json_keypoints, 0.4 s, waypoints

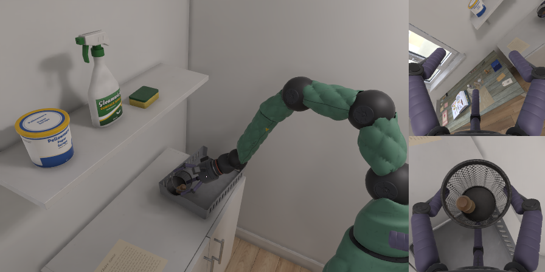R 449 -639 161, 80 -26 -54, 39 -47 79, 91. L 420 69 709, 61 -73 -30, -79 -55 -28, 102. Camera 666 166 987, -28 -76 -58, -95 31 6
{"right": {"points": [353.8, -607.4, 225.9, 427.7, -613.0, 116.4, 471.0, -664.9, 204.9]}, "left": {"points": [347.1, 157.0, 745.1, 372.1, 35.8, 692.1, 468.6, 102.4, 725.8]}}

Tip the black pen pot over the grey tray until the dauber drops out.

{"right": {"points": [308.1, -657.4, 205.9, 387.3, -687.7, 109.8, 427.4, -701.0, 189.2]}, "left": {"points": [346.9, 157.1, 745.0, 372.0, 35.9, 692.1, 468.4, 102.5, 725.9]}}
